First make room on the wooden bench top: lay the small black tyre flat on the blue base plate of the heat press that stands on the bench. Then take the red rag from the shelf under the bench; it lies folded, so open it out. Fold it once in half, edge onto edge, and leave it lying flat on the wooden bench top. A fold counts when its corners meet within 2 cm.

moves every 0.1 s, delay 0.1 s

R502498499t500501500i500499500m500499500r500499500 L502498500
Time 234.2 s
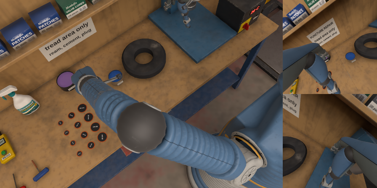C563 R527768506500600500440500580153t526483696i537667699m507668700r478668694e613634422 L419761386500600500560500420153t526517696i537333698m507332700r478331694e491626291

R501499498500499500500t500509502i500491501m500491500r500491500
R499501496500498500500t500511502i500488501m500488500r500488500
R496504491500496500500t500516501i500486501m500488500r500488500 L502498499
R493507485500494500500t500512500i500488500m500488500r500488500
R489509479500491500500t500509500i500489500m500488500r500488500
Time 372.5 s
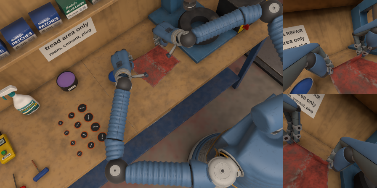C563 R497809491482595524442470575000t520564698i537576698m507580698r478581694e638734469 L453809459514587548541539418000t526437698i538416701m507417698r478419694e449774289

R490505516 L489506515
R493502511 L492504510
R497500507 L496502506
L499500503500500500500
hold
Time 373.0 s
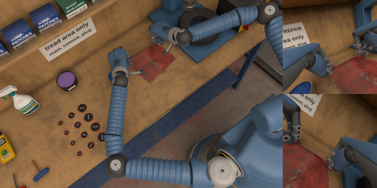C563 R493812497481595525442469575000t520564698i537576698m507580698r478581694e635737469 L448812464513587548541539418000t526437698i538416701m507417699r478419694e449775295

L501499500
hold
hold
R502496499 L503497497
R503494498 L506494495
R505489497501499501500 L510489490501500501500
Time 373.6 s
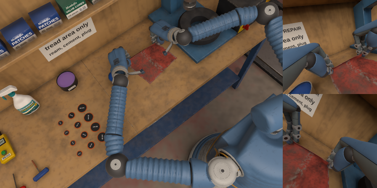C563 R493812497481595526442468575000t520564698i537576698m507580698r478581694e635737469 L449812464514587548541539418000t526437698i538416701m507417699r478419694e449775294

R507484495502499502500 L514484486501500502500e500501492
R509478493502498503500 L519478481502500502500e499500487
R511475491502498504500 L523475477501500502500e500498485
R513473488503497505500 L525473475502501503500e500495482
R517474485504496506500 L527473473502501503500e500496479
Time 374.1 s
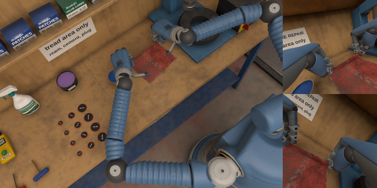C563 R496803494476593528441463572000t520564698i537576698m507580698r478581694e641733469 L455804456511586551541543419000t526437698i538416701m507417699r478419694e449774287

R523479481505495507500e527497510 L530478473502502504500
R527484477505494508500 L531483472503502504500
R532495474505494509500t509526491 L533494472503502504500
R533505473505494509500 L533503472503502504500
R533512473504494508500e528519514 L532511472503502504500
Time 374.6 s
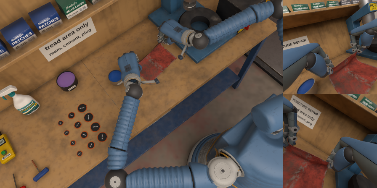C563 R505798485463586534442450564000t520564698i537576698m507580698r478581694e654733473 L466798445506583555537549421000t525436698i538416701m507417698r478419694e449775276

R532520474504494506500 L531518473502502504500
R529523476503495505500 L529522475502501503500
R527525478503496505500 L527522477501501502500
R524522480502497504500 L524522480501501502500
R522522482501497503500e510521509 L521520482
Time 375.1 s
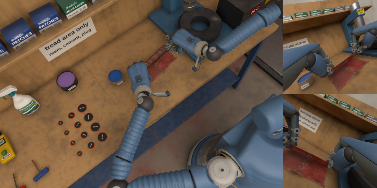C563 R516806475452580536443441557000t520564698i537576698m507580698r478581694e663740478 L477806435501581559534555424000t525436698i538416701m507417698r478419694e450780267

R518518486 L517517485
R514514489500499500500 L513514488
R510510493 L510510492
R507506495 L506507495499501500500
R505503498 L504503497
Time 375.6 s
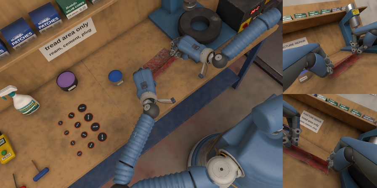C563 R520811470450579536443439555000t520564698i537576698m507580698r478581694e665745480 L482812431501581559534555424000t525436698i538416701m507417698r478419694e451782263

hold
hold
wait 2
Ri499494498 L501497499
R502497500t508519493i499496498m500499498r500503500 L501496499t503480493i499513495m501502499r500497500
R502496500t507503498i500509501m500507501r500510500 L501495499t502496497i499495500m500494500r500490500
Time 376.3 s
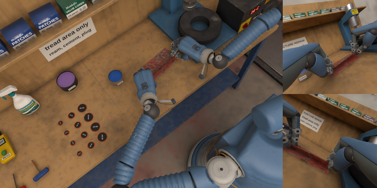C563 R521812470451579536443440555000t520564698i537576698m507580698r478581694e665745480 L482812430502581559533555423000t525436698i538416701m507417698r478419694e451782263

R502495499t507489501i500515501m500511501r500515500 L502495499t501509499i499489499m500487501r500485500
R502495499t507486502i500519502r500514500 L502494499t501513500i499487500m500487501r500486500
R502495499t507485502i500519501m501514501r500509500 L502494499t500515501i500487499m500490501
R503494498t502493500i500511499 L503494498t500507501i500495499m500496500
R505494498t500499499i500503499m500506500 L503494496t500501500i500500499m500499500
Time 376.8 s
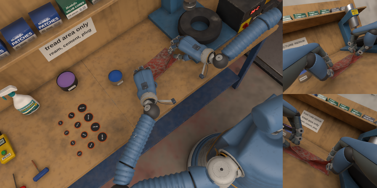C563 R521811470451579536443440555020t527551699i537598701m507596700r478598694e666744479 L483811430502581559533555423021t526449698i537400700m507402699r478402694e451781263

R508492496i500498500m499500500 L505493493i500503500
R511491495t499499500i500500501m500501500r500502500 L506491490t500501500i500499500m500498500r500497500
R515488493i500501500m500501500 L507487486
R517484493499500500500t500496501i500504500m500504500r500505500e514494499 L507483483499500500500t500505500i500496500m500496500r500495500
R518477495498500498500t500496500i500504500m500504500e519490498 L505476482497500499500i500496500m500496500r500496500
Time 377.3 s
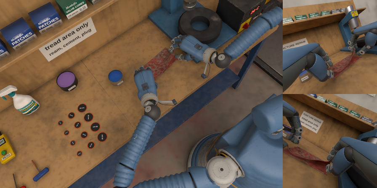C563 R525808468451579536443439555024t526550698i537600700m507600700r478600694e669741479 L484808426502581559533555423024t526450698i537400700m507400699r478399694e452780259

R517469497497500497500i500503500e521481494 L502469482496500498500t500504500i500496500m500496500r500496500
R515460500496500495500t500495500i500505500m500505500r500505500e523473490 L499460483494500497500t500505500i500495500m500495500r500495500
R513452501494500494500t500497500i500503500m500503500r500503500e524467487 L495453483492500497500
R512446503494500493500t500494500i500506500m500506500r500506500e524466485 L492447484491500496500t500506500i500494500m500494500r500494500
R511444503493500493500e522467483 L492445485490501496500i500496500
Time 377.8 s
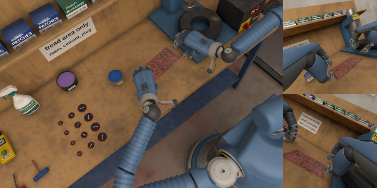C563 R531795467455584531440446558037t526544698i537606700m507606700r478607694e679731475 L483795419504585553535549420038t526457698i537393700m507393699r478392694e453772255

R510448503494500493500e518472485 L493448486491501496500
R509455503494500494500 L495454488492501497500
R507465502496500496500 L496464491495500498500
R506475501 L498475494496500499500
R504485500499500500500 L499485496
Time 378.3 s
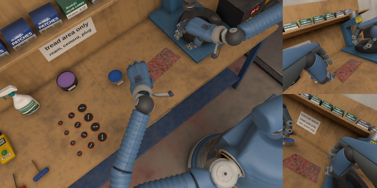C563 R534777468463590524435457563044t526540698i537610700m507610700r478611694e686721469 L481777413509590543536537414044t526460698i537390700m507389699r478389694e453765258

hold
hold
hold
hold
hold
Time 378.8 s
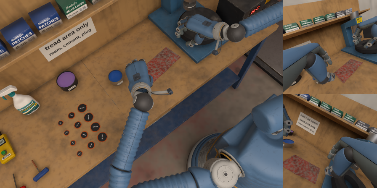C563 R535774468463590523435457563044t526540698i537610700m507610700r478611694e686721469 L480775413509590542536536414044t526460698i537390700m507389699r478389694e453764258

hold
hold
hold
hold
hold
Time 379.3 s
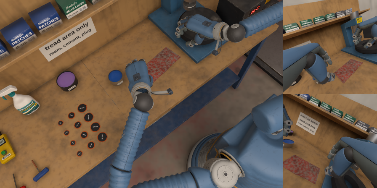C563 R535774468463590523435457563044t526540698i537610700m507610700r478611694e686721469 L480775413509590542536536414044t526460698i537390700m507389699r478389694e453764258

done
